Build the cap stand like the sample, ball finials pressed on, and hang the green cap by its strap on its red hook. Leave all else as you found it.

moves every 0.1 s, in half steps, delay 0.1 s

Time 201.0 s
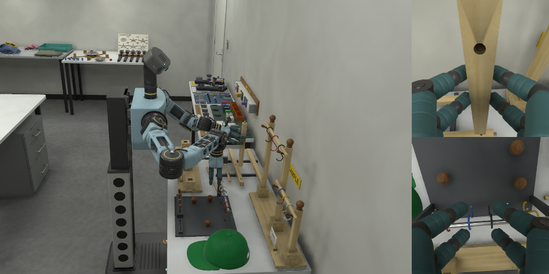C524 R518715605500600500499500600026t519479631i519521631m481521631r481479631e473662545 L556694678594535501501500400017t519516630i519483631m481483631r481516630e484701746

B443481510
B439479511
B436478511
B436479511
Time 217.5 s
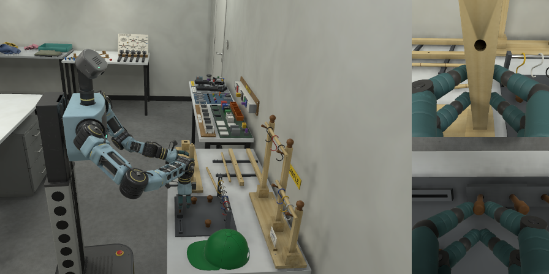C524 R486749601500600500491500600007t519487631i519511631m481505631r481493630e439683541 L491720657595531510511501401017t519517629i519483631m481483630r481516630e391717709

R500458500 L472502499t500503500i500497500m500497500r500503500
R494440506499500496500 L451500498499504498500t500507500i500493500m500493500r500507500e473504520
R477420520497502486500 L434494498497516497500t499514501i500486500m500487500r500513500e459500546
R459406540497504473500 L429496501494528496500t499511501i500489500m500489500e449492568
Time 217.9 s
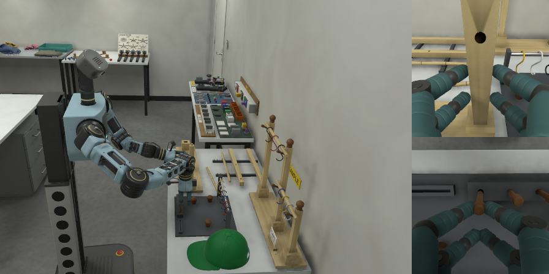C524 R486743601500600500491500600007t519487631i519511631m481505631r481493630e439681541 L488720657595531510510501401025t520520630i519479631m481480631r481520630e389718710

R443398556495506461500 L437498507492538496500t499506501i500493500r500508500e438488578
R434396567495508455500 L450500513492544494500m500497500r500503500e434480580
R430396573496508453500 L462498517492546494500e437472581
R429398577496508453500 L471496525494548494500e449460585
